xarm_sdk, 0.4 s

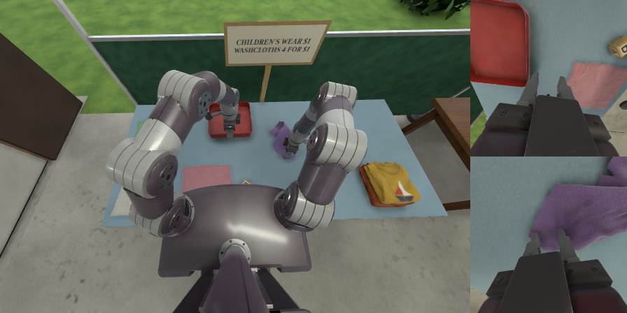R 403 -311 29, 1 0 -100, 96 -29 1, 38. L 447 7 183, 0 0 -100, -100 4 0, 40. Base. Camera 2 -3 847, 42 -1 -91, -3 -100 0
right.set_servo_cartesian([402.7, -310.8, 29.2, 179.5, 0.1, 73.0])
right.set_gripper_position(344)
left.set_servo_cartesian([446.6, 6.6, 183.4, -179.8, 0.1, -92.5])
left.set_gripper_position(358)
base.move(0.0, 0.0, 0.0)

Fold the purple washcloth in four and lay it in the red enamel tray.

right.set_servo_cartesian([396.4, -303.7, 26.1, 179.2, -0.1, 74.7])
right.set_gripper_position(307)
left.set_servo_cartesian([446.7, 6.5, 183.1, -179.8, 0.1, -92.5])
base.move(0.0, -0.2, 0.0)
